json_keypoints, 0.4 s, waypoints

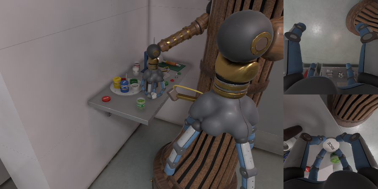R 247 -227 72, 0 0 -100, 62 79 0, 54, tips 0 -35 179, 37 0 178, 0 38 179, -37 0 178. L 397 517 361, 0 0 -100, 0 -100 0, 195, tips 0 110 179, 110 0 179, 0 -110 179, -110 0 179. Base. Camera 657 767 733, -27 -80 -53, -95 33 -1
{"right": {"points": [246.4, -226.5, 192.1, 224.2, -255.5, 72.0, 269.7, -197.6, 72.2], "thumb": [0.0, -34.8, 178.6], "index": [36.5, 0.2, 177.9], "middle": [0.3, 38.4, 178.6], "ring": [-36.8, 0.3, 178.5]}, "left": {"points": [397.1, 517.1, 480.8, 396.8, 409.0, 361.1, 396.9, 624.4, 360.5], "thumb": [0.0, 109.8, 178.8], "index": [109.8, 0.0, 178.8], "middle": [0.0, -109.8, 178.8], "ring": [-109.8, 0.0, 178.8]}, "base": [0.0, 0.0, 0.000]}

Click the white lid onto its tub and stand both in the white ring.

{"right": {"points": [240.2, -306.8, 240.5, 219.0, -326.5, 120.4, 262.8, -287.6, 120.6], "thumb": [0.0, -25.8, 175.1], "index": [23.4, 0.2, 172.5], "middle": [0.2, 23.2, 172.8], "ring": [-22.8, 0.1, 172.8]}, "left": {"points": [396.4, 516.7, 481.1, 396.3, 408.8, 361.3, 396.4, 624.2, 361.0]}, "base": [-0.1, 0.0, 0.000]}
